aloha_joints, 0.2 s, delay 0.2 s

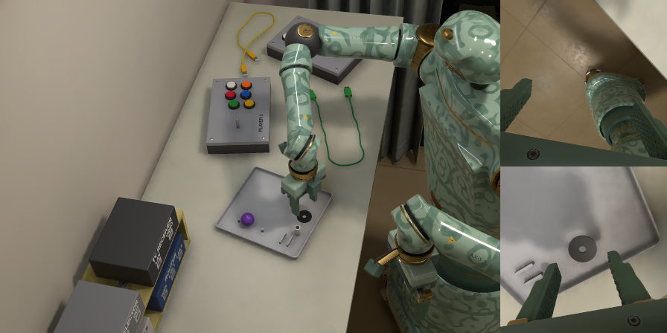R joints 112 22 -110 102 -109 86 -66, 484 -71 60, 0 0 -100, -88 -47 0, 53. L joints 160 67 -125 117 158 -122 87, 409 338 269, 0 0 -100, 0 -100 0, 110. Torso joints 235. Base. Camera 786 951 1426, -11 -65 -75, -96 26 -8
[2.785, 1.174, -2.174, 2.040, 2.759, -2.125, 1.520, 1.00, 1.955, 0.390, -1.913, 1.778, -1.911, 1.501, -1.154, 0.48, 0.235, 0.000, 0.000, 0.000]

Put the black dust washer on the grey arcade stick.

[2.784, 1.175, -2.174, 2.040, 2.759, -2.125, 1.520, 1.00, 1.916, 0.385, -1.930, 1.766, -1.937, 1.469, -1.139, 0.48, 0.235, 0.000, 0.000, 0.000]
